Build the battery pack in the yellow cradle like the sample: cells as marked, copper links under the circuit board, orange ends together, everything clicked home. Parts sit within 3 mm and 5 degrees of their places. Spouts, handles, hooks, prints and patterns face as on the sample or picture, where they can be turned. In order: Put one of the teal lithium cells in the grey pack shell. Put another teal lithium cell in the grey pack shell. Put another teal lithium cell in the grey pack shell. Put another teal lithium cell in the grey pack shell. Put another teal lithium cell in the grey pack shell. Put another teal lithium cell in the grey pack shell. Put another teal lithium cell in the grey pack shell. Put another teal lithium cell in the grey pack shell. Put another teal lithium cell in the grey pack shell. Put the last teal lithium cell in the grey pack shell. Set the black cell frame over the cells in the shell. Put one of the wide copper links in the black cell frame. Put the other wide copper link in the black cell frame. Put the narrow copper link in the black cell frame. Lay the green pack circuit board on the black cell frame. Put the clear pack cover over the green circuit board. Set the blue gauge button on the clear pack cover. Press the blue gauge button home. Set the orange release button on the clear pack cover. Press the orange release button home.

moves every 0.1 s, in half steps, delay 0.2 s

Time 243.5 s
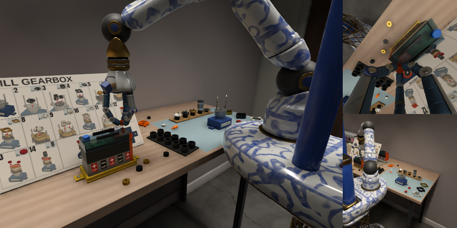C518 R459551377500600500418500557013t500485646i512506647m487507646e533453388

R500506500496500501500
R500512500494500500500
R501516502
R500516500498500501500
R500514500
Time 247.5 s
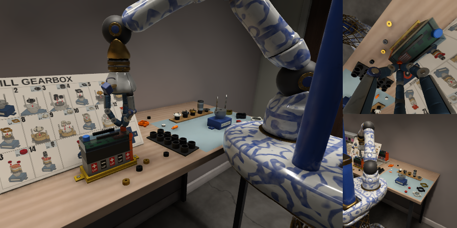C518 R459552378500600500418500557003t500490647i508505647m491505647e532453389

R500506500t500506497i492496496m508496496
R500508500t500505497i493496496m507496496
R500514500t500505497i493496496
R502518499t500508497i490495495m510495495
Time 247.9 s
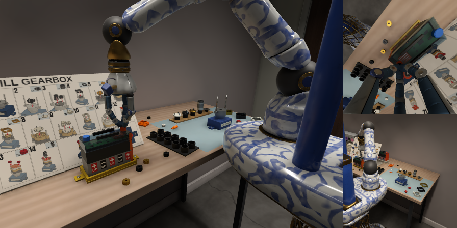C518 R459552378500600500418500557000t500492647i506503647m493504648e532453389

R502522499
R500528500
R500530500m510494494
R500532500
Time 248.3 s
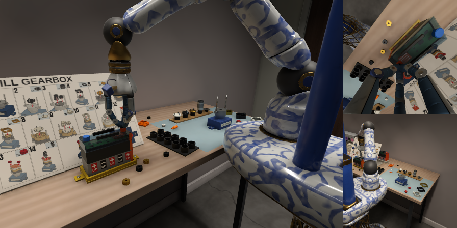C518 R459553378499600500418500557000t500493647i506503647m493504648e532453389

R499534498501500497500
hold
hold
R500526500t500503498i494496497m507496496
R500514500t500488500i509505500m492505499
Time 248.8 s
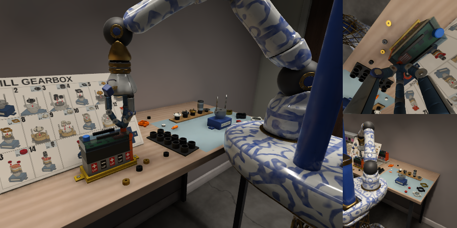C518 R459553378499600500418499557000t500493647i505504647m493504648e532454388

R500496500t500474500i526515501m476514500
R502472499t500472500i531518501m471517500
R508448493t500475499i528516500
R516442485i514508499
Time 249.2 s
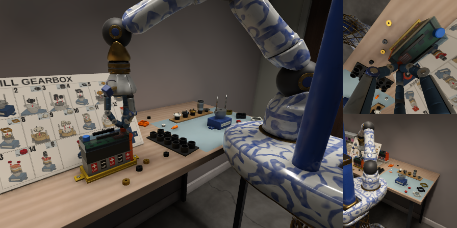C518 R459553378500600500418500557016t500482647i512507646m486508647e532454388

R525440475i505503499
R532438468t500498500
R533444470m499501500
R528454474
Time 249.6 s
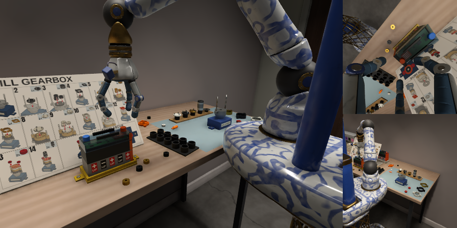C518 R462541375500600500418500557069t500457646i537522647m464521647e538448387

R519470482
R511482489
hold
R500498500
